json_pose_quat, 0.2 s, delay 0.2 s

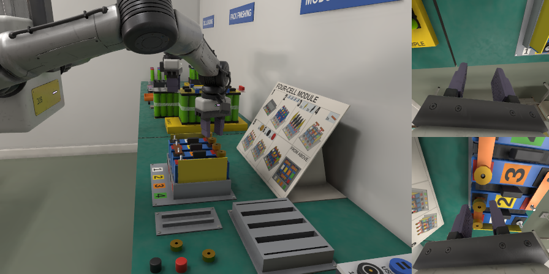R 563 -60 897, 0 0 -100, -94 -33 0, 33. L 460 200 989, 0 0 -100, -20 -98 0, 46. Base. Camera 413 -902 1164, 15 94 -32, 99 -15 2
{"right": {"position": [0.563, -0.060, 0.897], "rotation": [0.000, -0.815, 0.579, 0.002], "gripper": 0.033}, "left": {"position": [0.460, 0.200, 0.989], "rotation": [0.000, -0.995, 0.101, -0.001], "gripper": 0.046}, "base": [0.000, 0.000, 0.000]}

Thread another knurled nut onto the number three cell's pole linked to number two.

{"right": {"position": [0.541, -0.119, 0.922], "rotation": [0.000, -0.923, 0.386, 0.002], "gripper": 0.040}, "left": {"position": [0.460, 0.199, 0.989]}}
